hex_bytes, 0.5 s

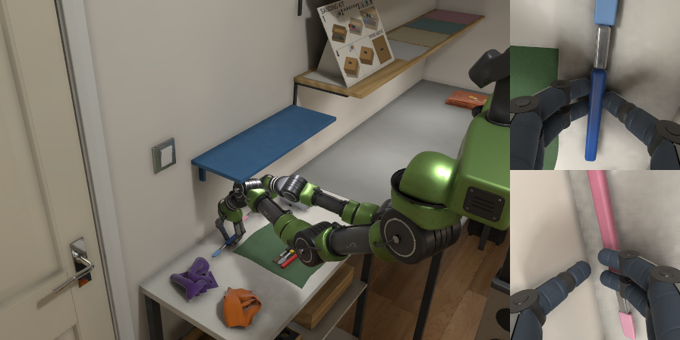R 13 1061 1603, -42 82 40, 60 58 -56, 7, tips 0 -13 145, 12 11 146, -12 12 146. L -72 1077 1396, 0 100 0, -84 0 54, 10, tips 0 15 145, 12 -12 146, -12 -12 146. Camera 1093, 1 50 87, 100 -1 0

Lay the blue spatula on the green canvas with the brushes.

80D84D7C880582A83CE9880080080080080E80C80080880C80D7A57B26C780B800FFF8007EC7F980080E7F980080D7F8
